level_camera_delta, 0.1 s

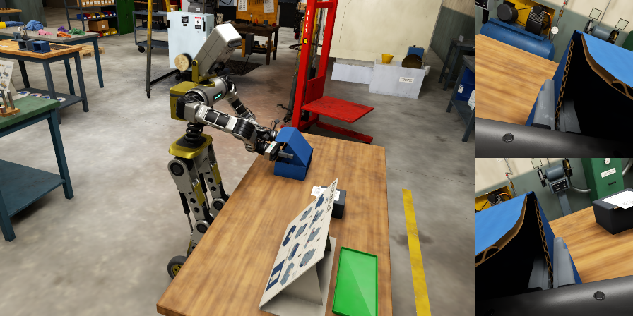R 297 769 1495, 90 2 -43, -43 11 -90, 2. L 365 771 1689, 97 2 -23, -22 -11 -97, 2. Base. Camera 887, 2 47 88, 100 -4 0

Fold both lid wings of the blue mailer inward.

R499502500500500500528 L500500499500500501498 B500500500
